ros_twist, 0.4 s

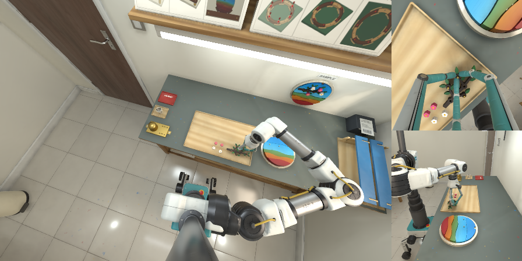R 429 -263 33, 0 0 -100, -100 -6 0, 8, tips 0 -9 198, 11 6 199, -9 4 199. Base. Camera 148 1 945, 35 7 -93, 18 -98 -1

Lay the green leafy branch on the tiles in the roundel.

twist: {linear: {x: 0.078, y: -0.211, z: 0.084}, angular: {x: 0.00, y: 0.00, z: 0.02}}
gripper: {position: 0.006}
thumb: {thumb_x: 0.000, thumb_y: 0.000, thumb_z: 0.000}
index: {index_x: 0.000, index_y: 0.000, index_z: 0.000}
middle: {middle_x: 0.000, middle_y: 0.000, middle_z: 0.000}
cmd_vel: {linear: {x: 0.000, y: 0.000}, angular: {z: 0.000}}
